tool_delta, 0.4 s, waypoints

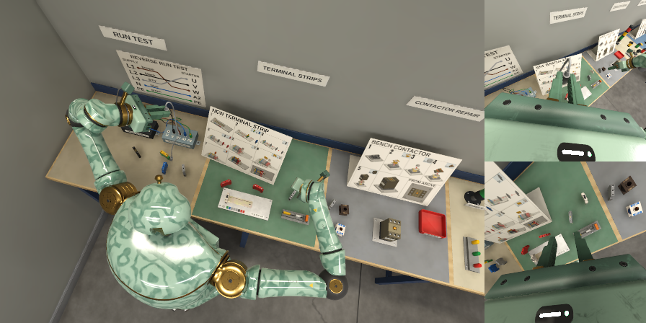R 289 1102 383, 8 93 37, 85 13 -51, 34. L -220 779 528, 72 53 45, 54 -1 -84, 12. Base. Camera 1415, 3 91 42, 100 -4 0

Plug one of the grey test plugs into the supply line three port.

R500499500 L500499500500500500489 B492590548
